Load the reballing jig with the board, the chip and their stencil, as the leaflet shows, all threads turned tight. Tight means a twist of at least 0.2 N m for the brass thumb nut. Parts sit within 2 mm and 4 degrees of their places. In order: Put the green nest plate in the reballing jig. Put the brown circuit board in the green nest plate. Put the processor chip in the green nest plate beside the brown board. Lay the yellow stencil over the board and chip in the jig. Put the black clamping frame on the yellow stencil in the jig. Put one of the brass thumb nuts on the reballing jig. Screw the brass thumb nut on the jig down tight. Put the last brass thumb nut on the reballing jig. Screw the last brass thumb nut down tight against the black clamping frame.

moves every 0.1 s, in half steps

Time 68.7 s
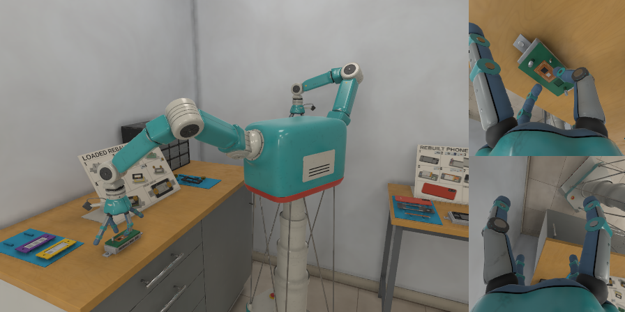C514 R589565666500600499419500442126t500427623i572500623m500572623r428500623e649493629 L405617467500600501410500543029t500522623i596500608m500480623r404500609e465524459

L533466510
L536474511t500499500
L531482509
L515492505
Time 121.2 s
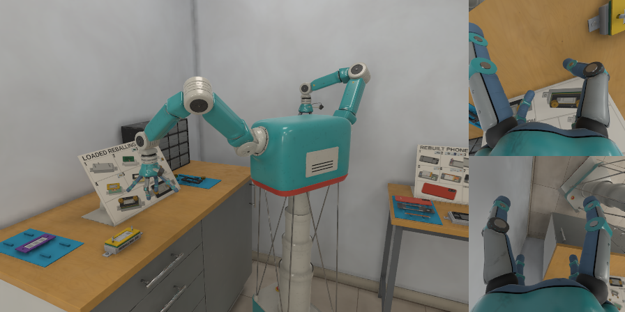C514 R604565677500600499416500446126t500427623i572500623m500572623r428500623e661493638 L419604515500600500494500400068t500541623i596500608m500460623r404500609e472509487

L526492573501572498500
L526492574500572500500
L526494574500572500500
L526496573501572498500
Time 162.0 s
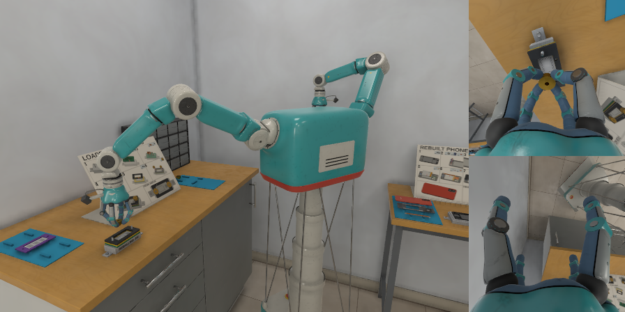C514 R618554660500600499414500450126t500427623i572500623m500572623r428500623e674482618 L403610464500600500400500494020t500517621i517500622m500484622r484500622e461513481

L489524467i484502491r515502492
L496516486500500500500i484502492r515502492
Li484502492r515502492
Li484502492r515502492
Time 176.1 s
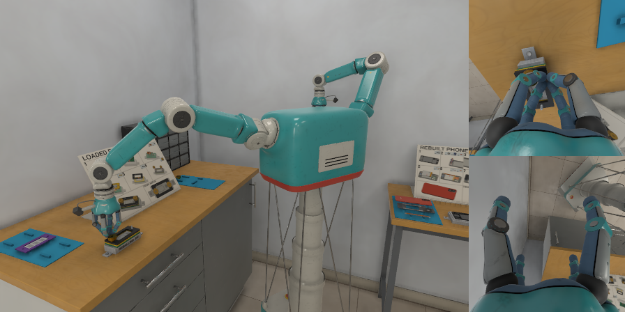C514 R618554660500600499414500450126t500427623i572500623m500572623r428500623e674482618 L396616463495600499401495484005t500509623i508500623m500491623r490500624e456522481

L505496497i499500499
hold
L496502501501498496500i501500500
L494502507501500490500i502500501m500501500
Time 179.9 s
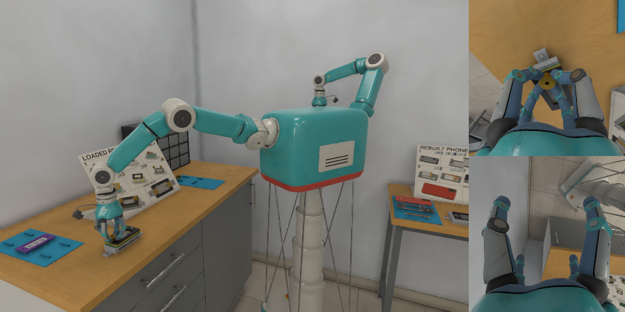C514 R618554660500600499414500450126t500427623i572500623m500572623r428500623e674482618 L401619459500600500401500510019t500517622i516500622m500485622r484500622e456523481

L502496501500550500500
L502496501500538500500
L502494501500526500500
L502496501500520500500
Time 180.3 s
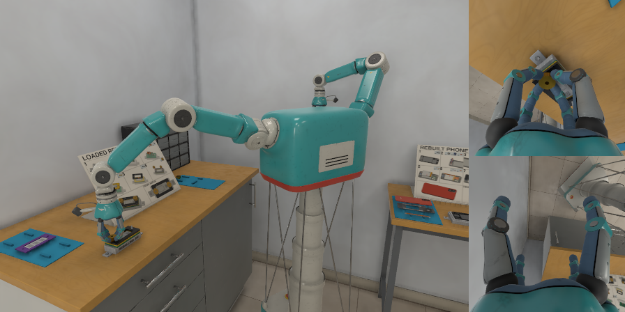C514 R618554660500600499414500450126t500427623i572500623m500572623r428500623e674482618 L401619459500600500407500536019t500517622i516500622m500485622r484500622e456523481

L502496501500518500500
L502496501500498500500
hold
hold
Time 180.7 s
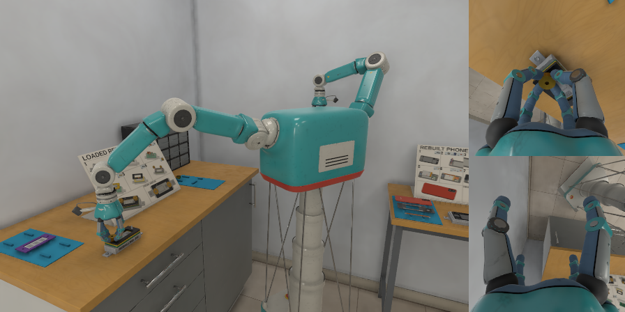C514 R618554660500600499414500450126t500427623i572500623m500572623r428500623e674482618 L401619459500600500408500539019t500517622i516500622m500485622r484500622e456523481

hold
hold
L502496501500526500500
L502496501500546500500
L502496501500536500500
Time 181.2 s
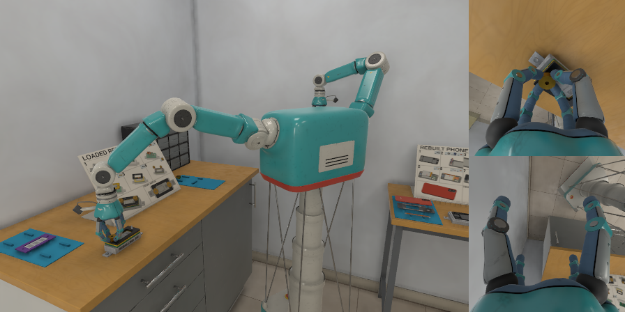C514 R618554660500600499414500450126t500427623i572500623m500572623r428500623e674482618 L401619459500600499416500553019t500517622i516500622m500484622r484500622e456523481

hold
hold
L502496501500496500500t500485492i480501488m500520488r520501488
L502496501500492500500t500495498i493500497m500507497r507500497
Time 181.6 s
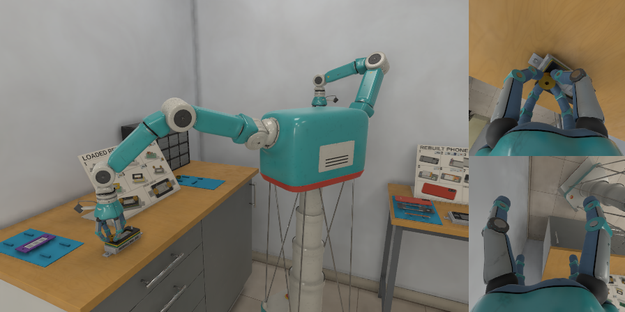C514 R618554660500600499414500450126t500427623i572500623m500572623r428500623e674482618 L401619459500600499418500557019t500517622i516500622m500484622r484500622e456523481

L502494501500490500500t500501500i501500500m500499500r499500500
L502494501500490500500t500502500i502500500m500498500r498500500
L502488501500492500500t500503500i502500500m500497500r497500500
L500480500i502500500
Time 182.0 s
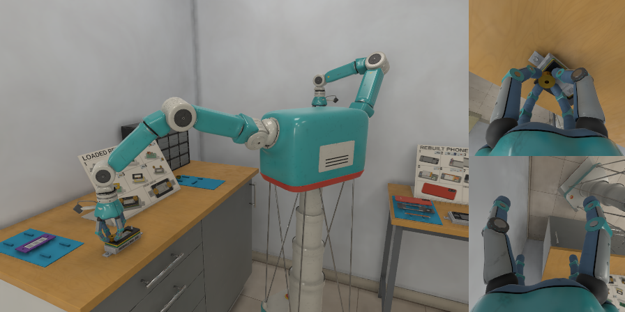C514 R618554660500600499414500450126t500427623i572500623m500572623r428500623e674482618 L401618459500600499414500551025t500520623i520500622m500482622r482500622e456522480

L501472498
L501466498t500501500m500497500r498500500
L500466500t500502500i502500500r497500500
L500472500m500497501r497500501
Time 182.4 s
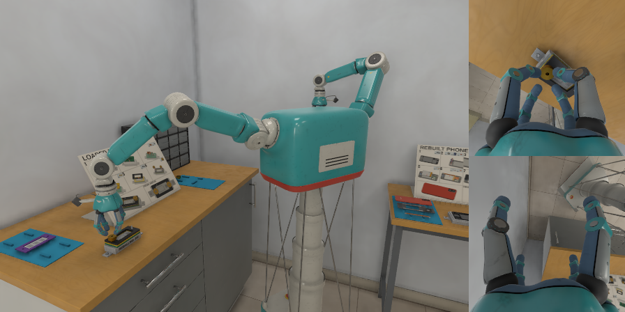C514 R618554660500600499414500450126t500427623i572500623m500572623r428500623e674482618 L401612459500600499414500550029t500522623i521500622m500479622r479500622e458519480

L502482501i502500501
Li502500501m500498501r498500501
hold
Lt500501500
L501498502
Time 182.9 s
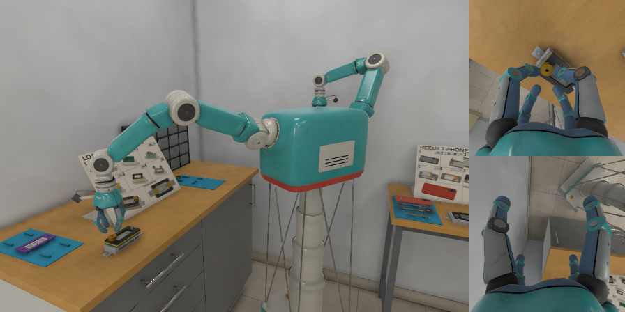C514 R618554660500600499414500450126t500427623i572500623m500572623r428500623e674482618 L401610459500600499414500551033t500523623i523500623m500477623r477500623e459517479

L506492521
L512488543500498500500
L520484573500492500500
L527486598500484500500
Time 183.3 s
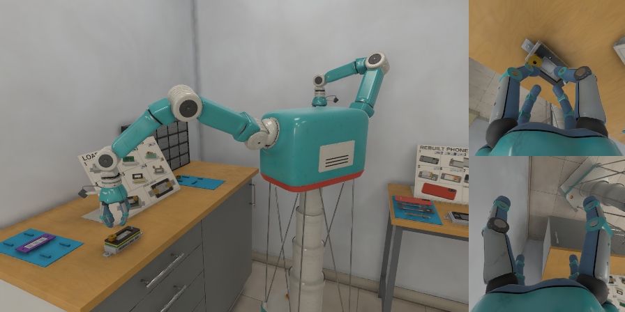C514 R618554660500600499414500450126t500427623i572500623m500572623r428500623e674482618 L403608468500600499412500548034t500524623i523500623m500477623r477500623e462512479

L533490614500472500500
L534492623500462500500
L536494623500458500500e507480511
L538494626502454501500
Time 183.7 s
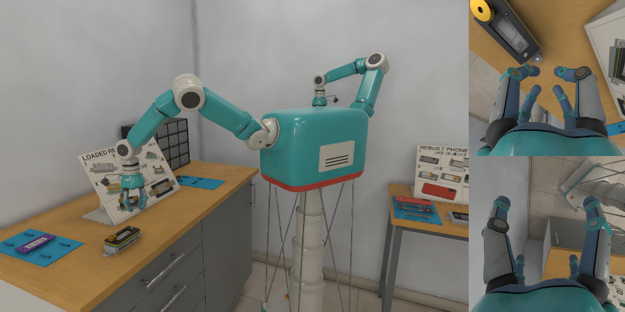C514 R618554660500600499414500450126t500427623i572500623m500572623r428500623e674482618 L411606493500600499403501526034t500524623i523500623m500477623r477500623e465506481

L536496623502452501500
L539498622500452500500
L540502625500452500500
L540504625502452501500
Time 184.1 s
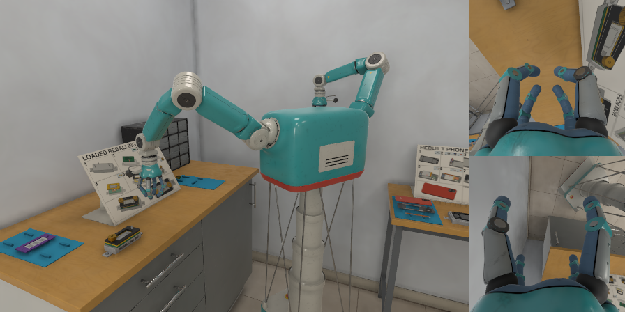C514 R618554660500600499414500450126t500427623i572500623m500572623r428500623e674482618 L419606520500600499400500492034t500524623i523500623m500477623r476500623e463505486

L543506623502450501500
L543508623502450501500
L543510621500452500500
L543512621500452500500
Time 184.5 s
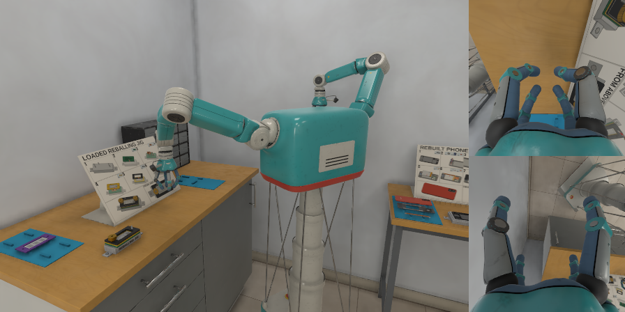C514 R618554660500600499414500450126t500427623i572500623m500572623r428500623e674482618 L429608546501600499409500458034t500524623i523500623m500477623r476500623e453520488

L539514620502452501500e445640536
L541516623502452501500e452632571
L536516623499452502500e462610591
L529516626499452502500e474598609
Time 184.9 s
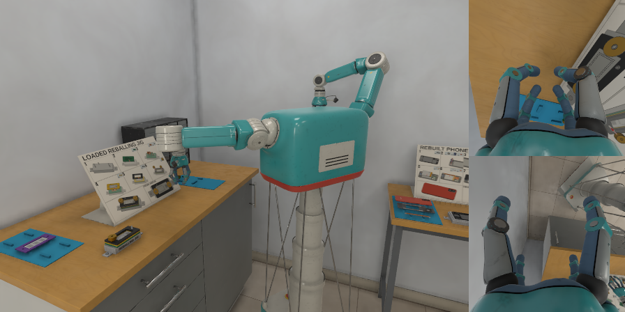C514 R618554660500600499414500450126t500427623i572500623m500572623r428500623e674482618 L437611573500600500429500430034t500524623i523500623m500477623r476500623e443548501

L514508627502452501500
L500500625502454501500
L482490624502454501500
L466482621500454500500
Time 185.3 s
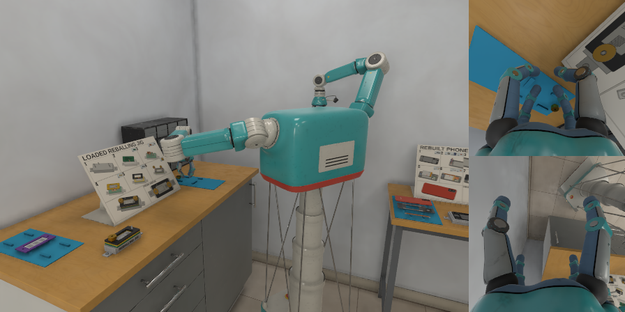C514 R618554660500600499414500450126t500427623i572500623m500572623r428500623e674482618 L437612600500600500457500410034t500524623i523500623m500477623r476500623e441561527

L456482614500458500500
L450486606501464502500
L450500590501474502500
L453518574502484501500
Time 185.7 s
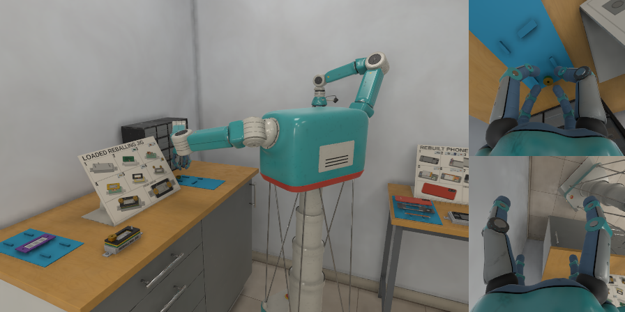C514 R618554660500600499414500450126t500427623i572500623m500572623r428500623e674482618 L427610623500600499482499402034t500524623i523500623m500477623r476500623e448560554

L465532548502492501500
L481536521
L492526506
L496510499
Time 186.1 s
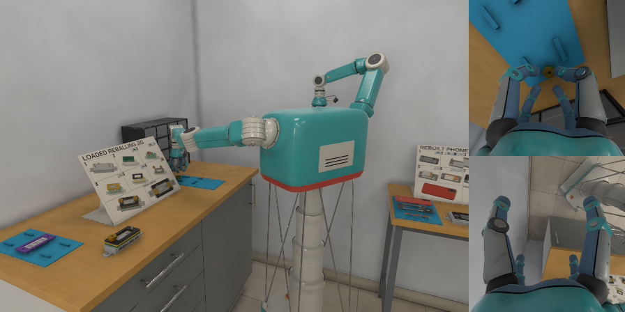C514 R618554660500600499414500450126t500427623i572500623m500572623r428500623e674482618 L423617630501600500486500401034t500524623i523500623m500477623r476500623e454561565

hold
hold
L499506498500492500500
L499514498500484500500
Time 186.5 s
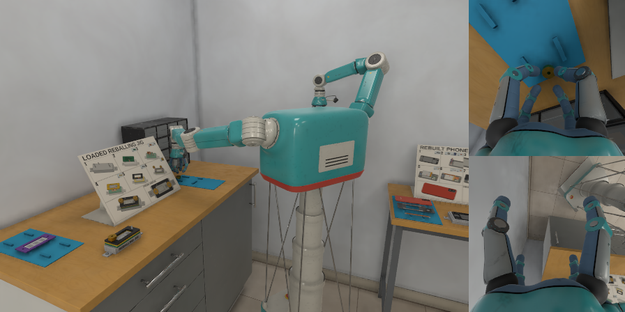C514 R618554660500600499414500450126t500427623i572500623m500572623r428500623e674482618 L422618630500600500488500401034t500524623i523500623m500477623r476500623e454561565

L500522500500482500500
L498524499502484501500
L498524499502490501500
L501520498
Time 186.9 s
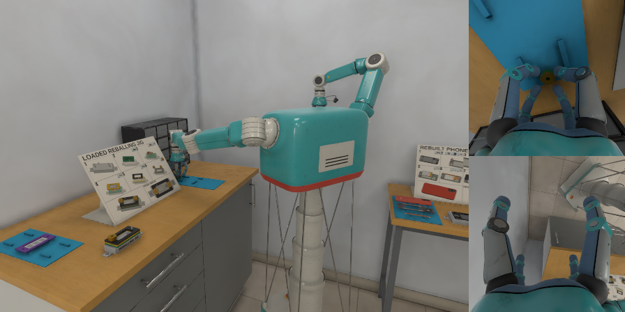C514 R618554660500600499414500450126t500427623i572500623m500572623r428500623e674482618 L422623630500600500499500400034t500524623i523500623m500477623r476500623e455563566

L502514499
L501508498
hold
hold
